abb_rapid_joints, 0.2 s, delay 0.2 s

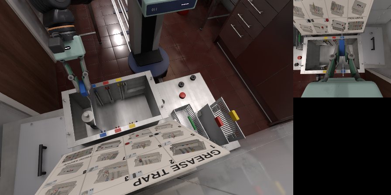R joints 47 104 130 121 31 -74 -47, 672 -507 367, 68 0 -73, 0 -100 0, 13. Torso joints 589. Camera 931 -418 767, -38 19 -91, 32 95 6
MoveAbsJ [47.3,104.5,129.8,120.9,31.2,-74.5,-47.4], vmax, fine, tool0;
g_MoveTo 13.2;
Set_torso [589.5];

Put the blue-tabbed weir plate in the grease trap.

MoveAbsJ [47.3,103.6,127.8,119.0,31.4,-73.7,-48.0], vmax, fine, tool0;
g_MoveTo 0.0;
